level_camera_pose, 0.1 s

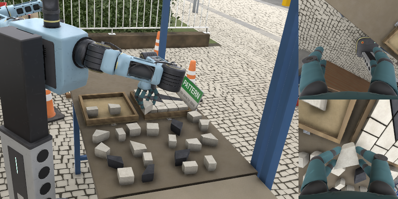R 34 709 1427, 1 100 0, 74 0 67, 30, tips 19 -23 130, 19 23 130, -19 33 131, -19 -38 131. L -499 556 1769, 0 100 0, 80 0 -60, 112, tips 19 66 131, 19 -66 131, -19 -66 131, -19 66 131. Base. Camera 1646, 3 44 90, 100 -7 0
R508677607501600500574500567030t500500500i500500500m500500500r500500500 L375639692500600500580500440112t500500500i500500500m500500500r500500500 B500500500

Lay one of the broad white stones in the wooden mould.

R494677619500600500554500584015t500513496i500481493m500475493r500524496
